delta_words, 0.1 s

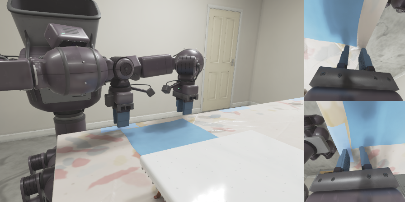R -100 213 575, -1 100 -1, 46 0 -89, 28. L 128 210 698, -1 100 0, -47 0 88, 28. Camera 1147, 0 24 97, 100 -1 0

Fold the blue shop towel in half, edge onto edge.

R left 2 down 13 tipaway 0 L down 15 tipaway 0
